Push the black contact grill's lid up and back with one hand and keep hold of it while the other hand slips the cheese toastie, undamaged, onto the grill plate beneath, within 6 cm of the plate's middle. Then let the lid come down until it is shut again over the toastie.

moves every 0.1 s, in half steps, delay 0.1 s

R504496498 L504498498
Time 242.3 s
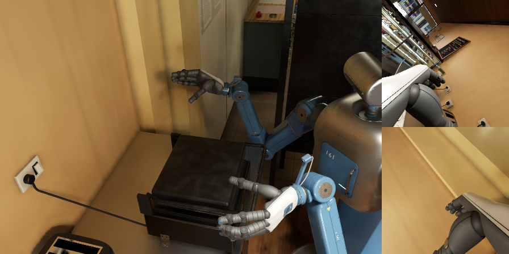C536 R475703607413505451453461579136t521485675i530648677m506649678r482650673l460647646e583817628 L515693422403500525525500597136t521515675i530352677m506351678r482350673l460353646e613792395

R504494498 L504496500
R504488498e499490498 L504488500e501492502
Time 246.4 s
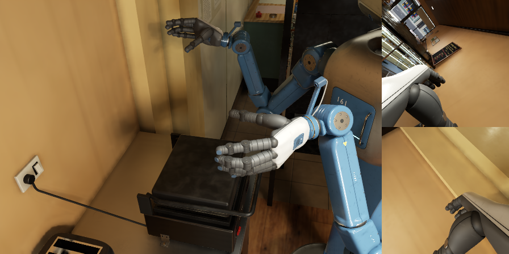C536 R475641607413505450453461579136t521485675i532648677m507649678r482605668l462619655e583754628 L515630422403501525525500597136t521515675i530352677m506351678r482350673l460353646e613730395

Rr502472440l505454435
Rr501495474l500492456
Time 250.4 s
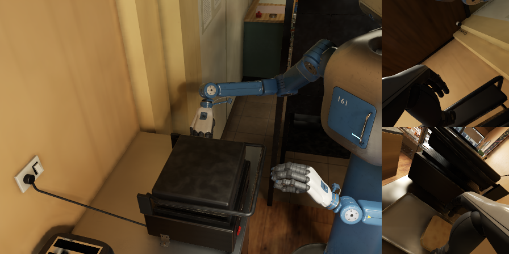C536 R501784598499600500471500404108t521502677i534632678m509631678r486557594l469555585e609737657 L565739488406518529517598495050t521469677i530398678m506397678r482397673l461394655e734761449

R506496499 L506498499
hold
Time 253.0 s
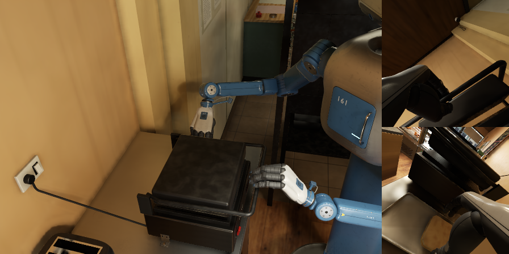C536 R501783598500600500471500404108t521502677i534632678m509631678r486557594l469555585e609737658 L545741493406518528517598495000t522447676i530426678m506425678r482425673l461420655e713770453

Lt500496501
Lt500494500
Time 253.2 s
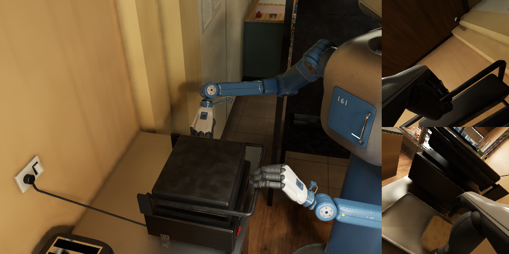C536 R501784598500600500471500404108t521502677i534632678m509631678r486557594l469555585e609737658 L545741493406518528517598495000t522445678i530426678m506427678r482426673l461418655e713770453

Lt501487495i500508497m500504498r500503500l500501500
Lt503474488i499515494m500507496r500504500l500502499
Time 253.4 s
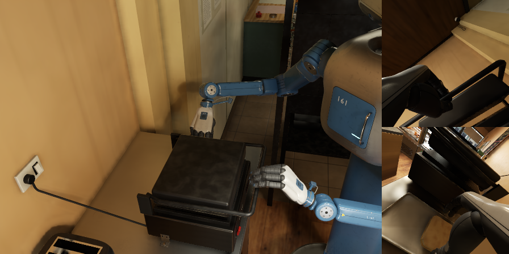C536 R501784598500600500471500404108t521502677i534632678m509631678r486557594l469555585e609737658 L545741493406518528517598495000t522443677i530427678m506428678r482427673l461418655e713770453

L504492498t504464483i498520491m500509495l500503499
L504484498t504466485
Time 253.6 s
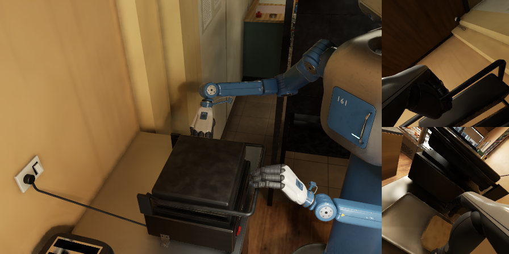C536 R501784598500600500471500404108t521502677i534632678m509631678r486557594l469555585e609737658 L544741493406518528517598495000t521441676i530428678m506432675r482430673l461419655e713770453

L504470498499500498500t504467485
L504450498500500496500
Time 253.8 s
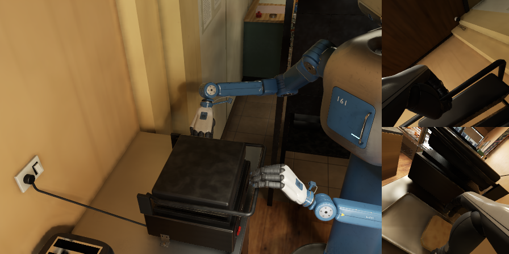C536 R501784598500600500471500404108t521502677i534632678m509631678r486557594l469555585e609737658 L544741493406519527518598494000t521443676i529430677m506433675r482430673l461420655e713770452

L500426500499500494500t505464484m501504498
L496402502497500493500
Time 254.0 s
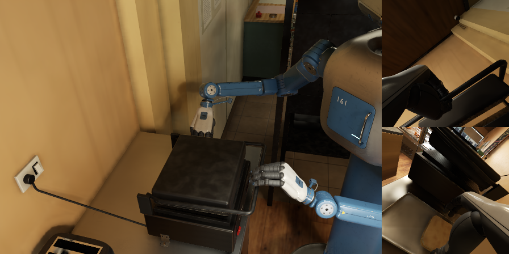C536 R501783598500600500471500404108t521502677i534632678m509631678r486557594l469555585e609737658 L544736493406521527520598494000t521444676i529430677m506434675r483430673l461420655e712770450

L490388502496500491500
L482378503497500488500
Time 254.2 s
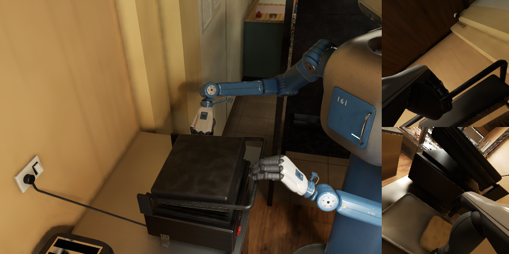C536 R501783598500600500471500404108t521502677i534632678m509631678r486557594l469555585e609737658 L542726494407524527523597493000t521444676i529430677m506434675r483430673l461420655e707771444

L475378507496502486500
L469376509496502486500
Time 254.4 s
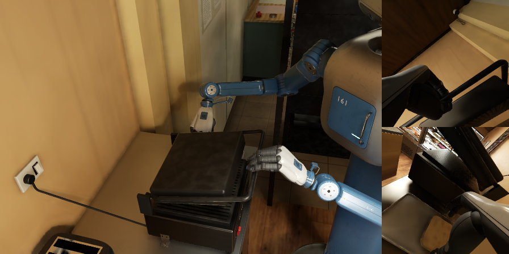C536 R501783598500600500471500404108t521502677i534632678m509631678r486557594l469555585e609737658 L540716495408529527528596492000t521444676i529430677m506434675r483430673l461420655e696771437

L463378509494500487500
L457380512494500487500
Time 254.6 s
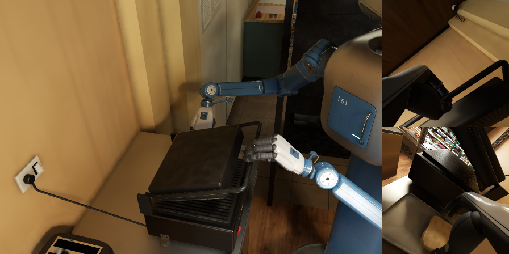C536 R501783598500600500471500404108t521502677i534632678m509631678r486557594l469555585e609737658 L536705496410534526533594491000t521444676i529430677m506434675r483430673l461421655e682771430

R504498500 L452384516494502487500
L448388516496502485500
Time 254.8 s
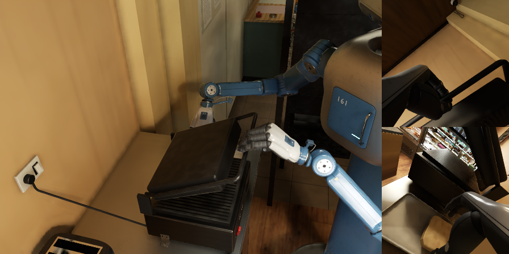C536 R501783598500600500471500404108t521502677i534632678m509631678r486557594l469555585e609737658 L530695497412539526538592489000t521444676i529430677m506434675r483430673l461421655e664769426

L442390516496500486500
L436394519494500487500
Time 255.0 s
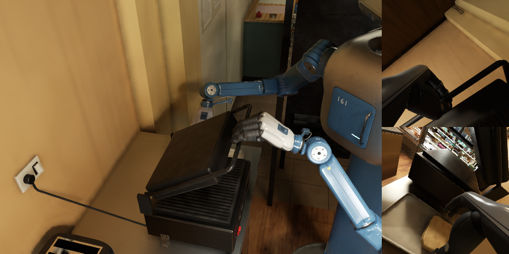C536 R501783598500600500471500404108t521502677i534632678m509631678r486557594l469555585e610737658 L524686499414544525542590488000t521444676i529430677m506434675r483430673l461421654e646765426

L431398521494500487500
R502498499 L427402523494500485500
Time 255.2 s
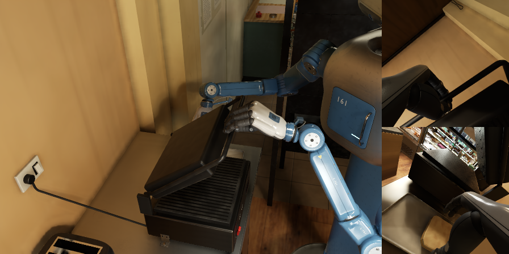C536 R501783598500600500471500404108t521502677i534632678m509631678r486557594l469555585e610737658 L517678501416548525546588487000t521444676i529430677m506434675r483430673l461421654e629758427

R499500498 L426410521496500486500
R496504500 L429420522497500488500
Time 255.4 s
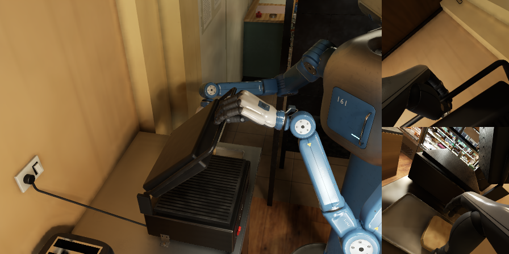C536 R501784598500600500471500404108t521502677i534632678m509631678r486557594l469555585e609737658 L509670503419553524551585485000t521444676i529430677m506434675r483430673l461421654e614750429

R496506500500498500500 L431428521497500488500e390414501
R494506501 L430434519495498489500e394392467
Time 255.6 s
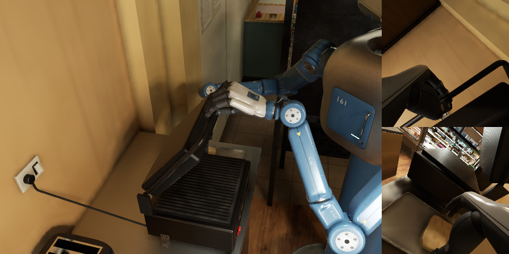C536 R500785598500600500471500404108t521502677i534632678m509631678r486557594l469555585e608737657 L502665506421557524555582484000t521444676i529430677m506434675r483430673l461421655e604742429

R493508499 L426436521495498489500e399370443
R490510498 L422440520497498488500e411368449
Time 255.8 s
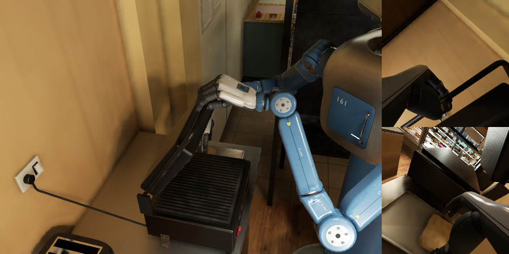C536 R499786598500600500472500404108t521502677i534632678m509631678r486557594l469555585e607737657 L494660508423560522558580483000t521444676i529430677m506434675r483430673l461421655e594730424

R493510499 L421444519497500488500e424370461
R494510501 L425450519498498490500e437384475
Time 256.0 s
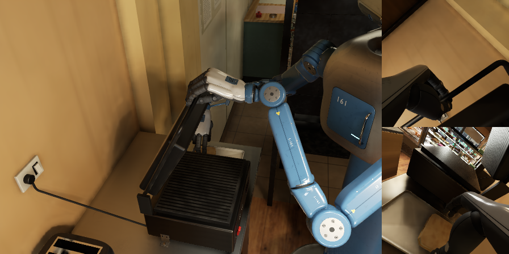C536 R497787598500600501472500404108t521502677i534632678m509631678r486557594l469555585e606737657 L486656510426564522561577482000t521444676i529430677m506434675r483430673l461420655e586717420

R498510501 L433458516499498492500e451398482
R502508499 L445466513499500494500e463414485
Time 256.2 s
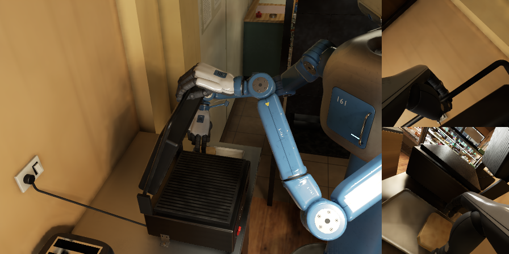C536 R497788598500600500472500404108t521502677i534632678m509631678r486557594l469555585e606738656 L479653513428567521564575481000t521444676i529430677m506434675r483430673l461420655e581707418

L462472508498500496500e475432487
R504500498 L477476501499498498500e483452490
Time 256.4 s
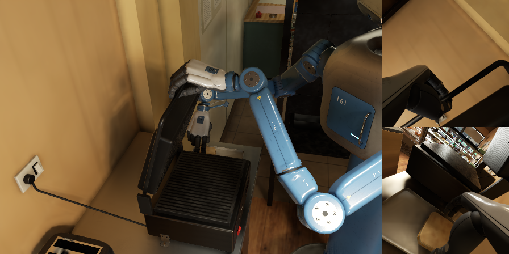C536 R497789598500600500472500404108t521502677i534632678m509631678r486557594l469555585e606738656 L475652514430568521565573480000t521444676i529430677m506434675r483430673l461420655e579700416

L488480498e490474498
Le494488502
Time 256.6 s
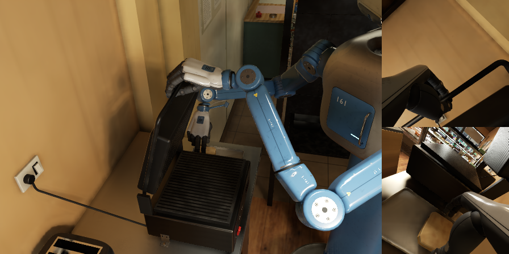C536 R497789598500600500472500404108t521502677i534632678m509631678r486557594l469555585e606738656 L474651514430568520565573481000t521444676i529430677m506434675r483430673l461420655e578698416

hold
hold
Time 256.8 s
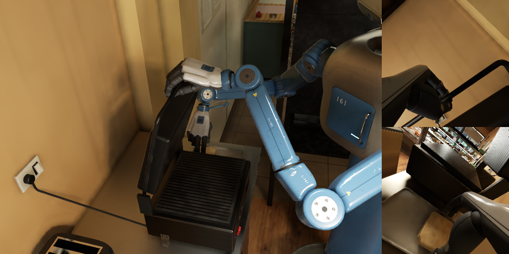C536 R497789598500600500472500404108t521502677i534632678m509631678r486557594l469555585e606738656 L474651514429568520565573481000t521444676i529430677m506434675r483430673l461420655e578698416

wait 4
R501498497
R498498496
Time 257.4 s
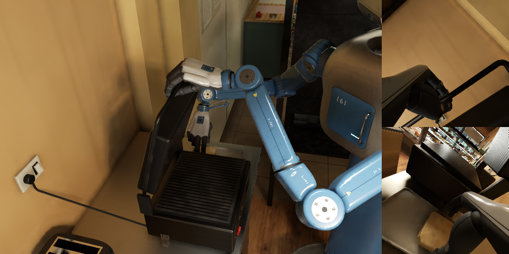C536 R497789598500600500472500404108t521502677i534632678m509631678r486557594l469555585e606738656 L474651514429568521565574481000t521444676i529430677m506434675r483430673l461420655e578698416

R497500497
R500504500
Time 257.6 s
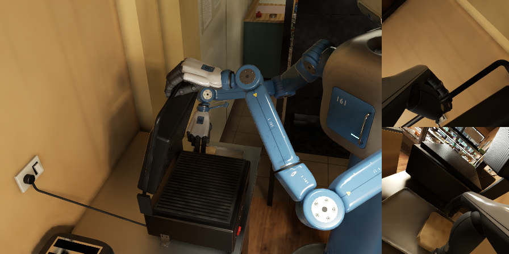C536 R496789598500600500472500404108t521502677i534632678m509631678r486557594l469555585e605738656 L474651514429568520565573481000t521444676i529430677m506434675r483430673l461420655e578698416

R502508499
R504510498
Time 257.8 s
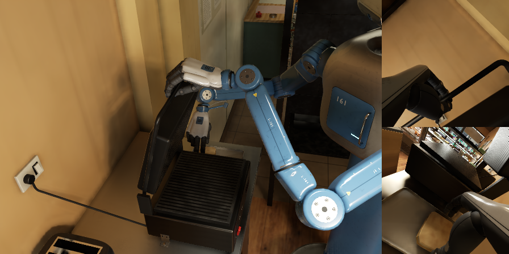C536 R496790598500600500472500404108t521502677i534632678m509631678r486557594l469555585e605738656 L474651514429568520565573481000t521444676i529430677m506434675r483430673l461420655e578698416

R504508498
R504508500
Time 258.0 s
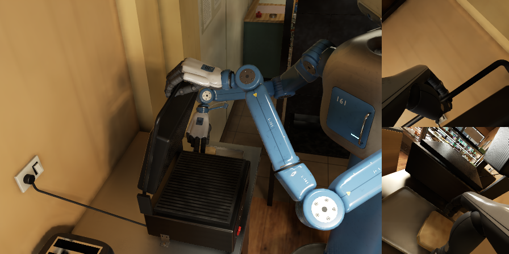C536 R496792598500600500472500404108t521502677i534632678m509631678r486557594l469555585e606738655 L474651514429568520565573481000t521444676i529430677m506434675r483430673l461420655e578698416

R502508499
R502510499
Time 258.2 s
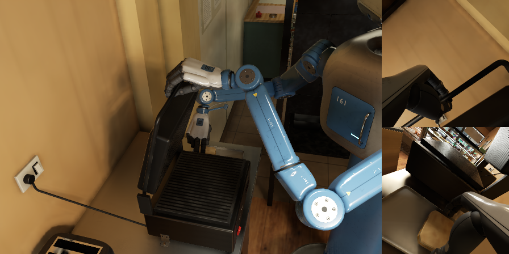C536 R496793598500600500472500404108t521502677i534632678m509631678r486557594l469555585e606739655 L474651514429568520565573481000t521444676i529430677m506434675r483430673l461420655e578698416

R502510499
R504508500
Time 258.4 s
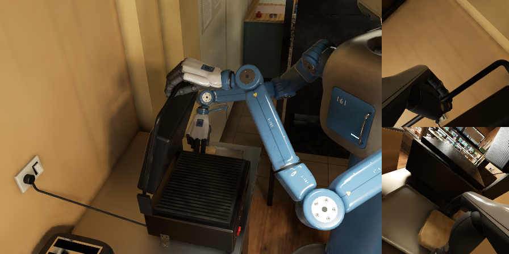C536 R496794598500600500472500404108t521502677i534632678m509631678r486557594l469555585e606739655 L474651514429568520565573481000t521444676i529430677m506434675r483430673l461420655e578698416

R504508498
R502508499
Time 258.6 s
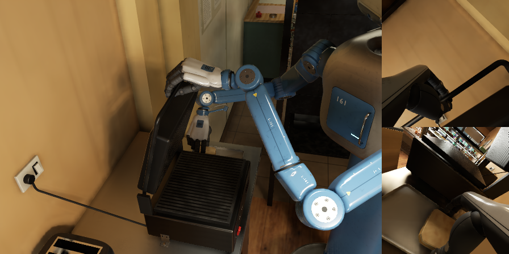C536 R496795598500600500472500404108t521502677i534632678m509631678r486557594l469555585e606739655 L474651514429568520565573481000t521444676i529430677m506434675r483430673l461420655e578698416

R502508499
R503506501
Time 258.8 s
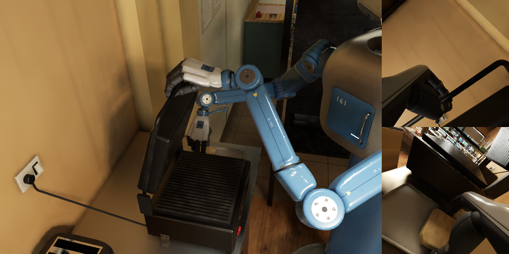C536 R496797598500600500472500404108t521502677i534632678m509631678r486557594l469555585e606740654 L474651514429568520565573481000t521444676i529430677m506434675r483430673l461420655e578698416

R504504498
R504504498
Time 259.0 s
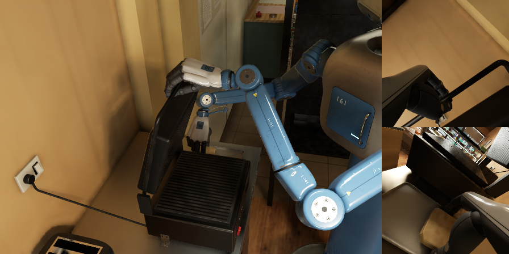C536 R496798598500600500472500404108t521502677i534632678m509631678r486557594l469555585e606740654 L474651514429568520565573481000t521444676i529430677m506434675r483430673l461420655e578698416

R504502498
R504502500
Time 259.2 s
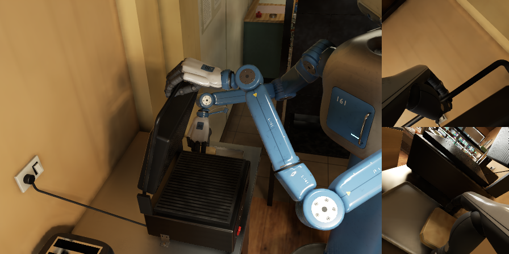C536 R496798598500600500472500404108t521502677i534632678m509631678r486557594l469555585e606740654 L474651514429568520565573481000t521444676i529430677m506434675r483430673l461420655e578698416

R504496498 L508486499500500500500
R502496499
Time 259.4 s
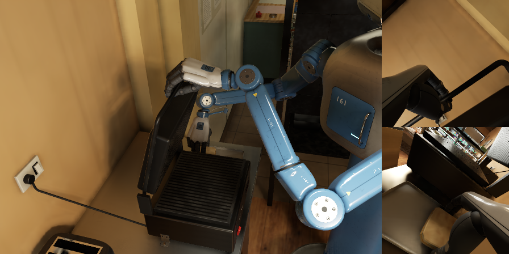C536 R496798598499600500472500404108t521502677i534632678m509631678r486557594l469555585e607740654 L474651514429568520565573481000t521444676i529430677m506434675r483430673l461420655e578698416

hold
hold
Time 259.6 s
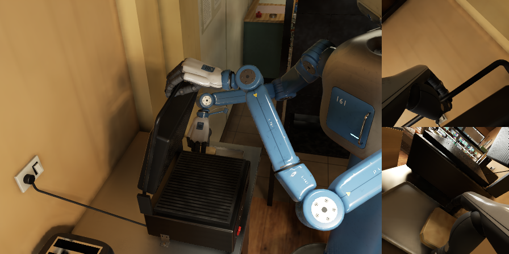C536 R495798597500600500472500404108t521502677i534632678m509631678r486557594l469555585e606740654 L474651514429568520565574481000t521443676i529430677m506434675r482430673l461420655e578698416

hold
L506486498t505464484
hold
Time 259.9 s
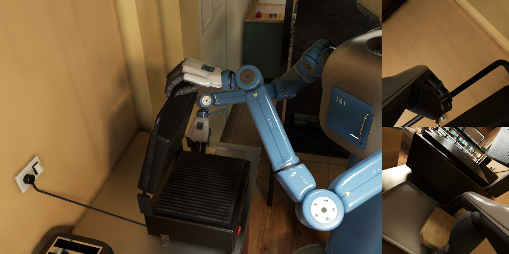C536 R496798598500600500472500404108t521502677i534632678m509631678r486557594l469555585e606740654 L474651514429568520565574481000t521443676i529430677m506434675r482430673l461420655e578698416

R504496500m501500500
Rt500502500i500497500m500497500
Rt500506500i500493500m500494500
Rt500509500i500490500m500491500
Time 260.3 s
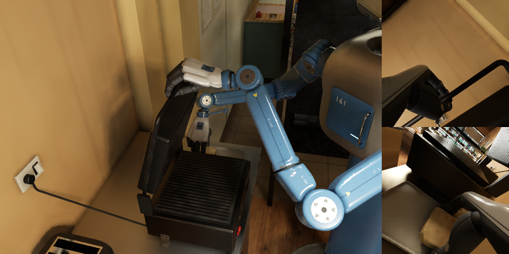C536 R496798598500600500472500404105t521503677i534630678m509630678r486557594l469555585e606740654 L474651514429568520565574481000t521443676i529430677m506434675r482430673l461420655e578698416

Rt500510500i500490500m500490500
Rt500511500i500494500m500489500
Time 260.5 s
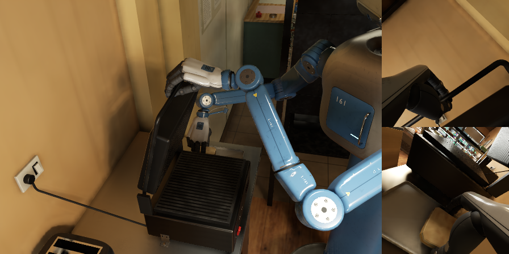C536 R496798598500600500472500404094t521508677i534623678m509624678r486557594l469555585e606740654 L474651514429568520565574481000t521443676i529430677m506434675r482430673l461420655e578698416

Ri500494500m500495500
Rt500503500i500495500m500495500
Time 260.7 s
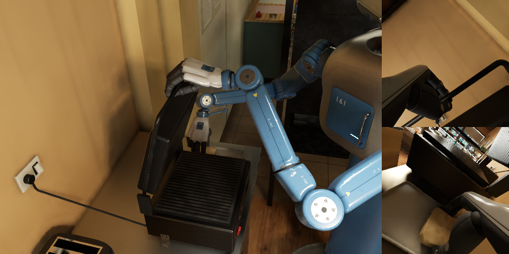C536 R496798598500600500472500404085t521513677i534620678m509619678r486557594l469555585e606740654 L474651514429568520565574481000t521443676i529430677m506434675r482430673l461420655e578698416

Rt500503500i500495500
Rt500504500
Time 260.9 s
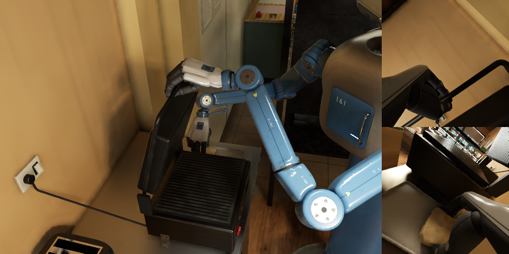C536 R496798598500600500472500404083t521514677i534617678m509618678r486557594l469555585e606740654 L474651514429568520565574481000t521443676i529430677m506434675r482430673l461420655e578698416

Rt500504500
Rt500501500i500499500m500499500
Rt500501500m500498500r500501499l501501499
